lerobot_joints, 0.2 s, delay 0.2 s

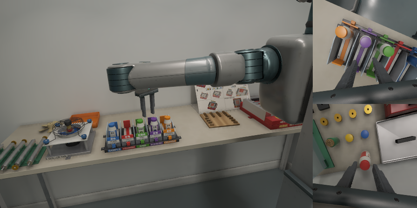R joints 87 45 -101 45 -85 72 -158, 766 -564 119, 13 -5 -99, 37 93 0, 49. L joints 77 86 -83 111 -94 84 -124, 454 550 148, 0 0 -100, -50 87 0, 49. Torso joints 791. Base. Camera -518 654 601, 91 -14 -38, -18 -98 -6
{"right_j1.pos": 87.1, "right_j2.pos": 44.6, "right_j3.pos": -100.8, "right_j4.pos": 44.9, "right_j5.pos": -85.4, "right_j6.pos": 72.0, "right_j7.pos": -158.0, "right_grip.pos": 39, "left_j1.pos": 76.7, "left_j2.pos": 85.6, "left_j3.pos": -83.4, "left_j4.pos": 111.1, "left_j5.pos": -93.6, "left_j6.pos": 84.1, "left_j7.pos": -124.4, "left_grip.pos": 38, "t1.pos": 791.1, "forward.pos": 0.0, "left.pos": 0.0, "turn_left.pos": 0.0}

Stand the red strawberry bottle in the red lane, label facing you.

{"right_j1.pos": 85.9, "right_j2.pos": 44.4, "right_j3.pos": -100.6, "right_j4.pos": 44.4, "right_j5.pos": -85.4, "right_j6.pos": 70.8, "right_j7.pos": -158.2, "right_grip.pos": 39, "left_j1.pos": 76.7, "left_j2.pos": 85.6, "left_j3.pos": -83.4, "left_j4.pos": 111.1, "left_j5.pos": -93.6, "left_j6.pos": 84.1, "left_j7.pos": -124.4, "left_grip.pos": 38, "t1.pos": 791.1, "forward.pos": 0.0, "left.pos": -0.1, "turn_left.pos": 0.0}
